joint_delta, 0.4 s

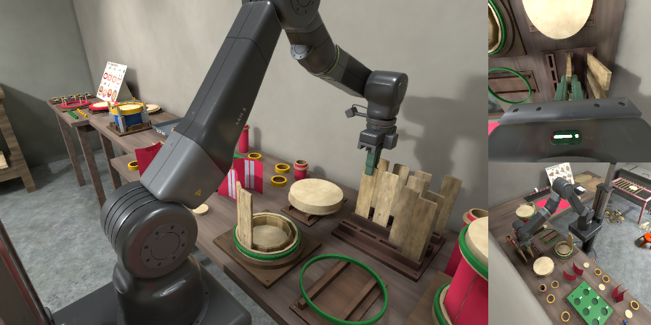R joints 2 48 65 0 67 88, 656 -85 1031, 0 0 -100, 100 0 0, 7. Torso joints 536. Base. Camera -60 -371 1401, 59 67 -44, 74 -67 -2

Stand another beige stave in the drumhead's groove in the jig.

R499464479500557501493 B500500500
